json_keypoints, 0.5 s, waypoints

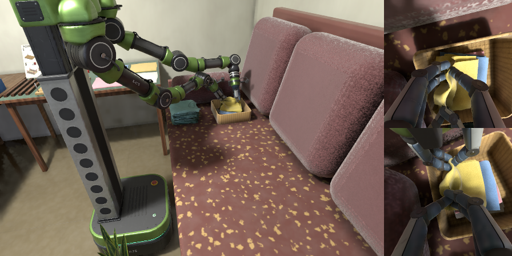R 673 268 800, 60 1 -80, -18 -97 -16, 0, tips 0 0 143, 12 1 146, -12 9 146. L 758 242 788, 17 -1 -99, -28 -96 -4, 0, tips 0 8 146, 12 -4 148, -12 -5 147. Base. Camera 322 -1043 1454, 9 83 -55, 99 -14 -5
{"right": {"points": [600.7, 266.3, 895.8, 675.0, 277.8, 801.7, 671.4, 258.3, 798.6], "thumb": [0.0, 0.3, 142.9], "index": [11.5, 0.7, 145.7], "middle": [-11.5, 8.6, 145.9]}, "left": {"points": [737.3, 242.2, 906.5, 754.9, 232.0, 787.8, 760.4, 251.2, 788.7], "thumb": [0.0, 8.1, 146.4], "index": [11.5, -4.4, 147.9], "middle": [-11.5, -4.7, 146.6]}, "base": [0.0, 0.0, 0.000]}

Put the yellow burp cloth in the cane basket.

{"right": {"points": [599.2, 261.9, 888.3, 673.5, 273.6, 794.3, 669.9, 254.2, 791.1], "thumb": [0.0, 20.7, 129.6], "index": [11.5, -17.0, 135.7], "middle": [-11.5, -10.3, 136.4]}, "left": {"points": [736.8, 238.9, 898.1, 754.5, 228.7, 779.4, 760.0, 247.9, 780.3], "thumb": [0.0, -21.0, 128.9], "index": [11.5, 18.6, 134.9], "middle": [-11.5, 15.3, 135.5]}, "base": [0.1, 0.0, 0.000]}
